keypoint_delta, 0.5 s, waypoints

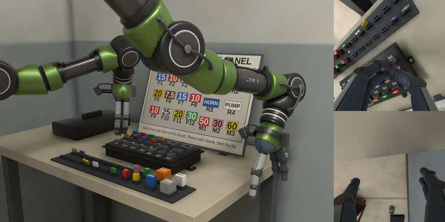R 239 371 844, 0 100 0, 66 0 75, 126, tips 0 -75 146, 12 74 147, -12 74 147. L -144 295 1083, -5 97 -22, -18 21 96, 0, tips 0 4 143, 12 -7 146, -12 0 144. Base. Camera 376, 0 22 98, 100 1 0

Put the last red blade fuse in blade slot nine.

R500500500 L496523502500499500501499500t500480488i500526485m500514492 B500500500
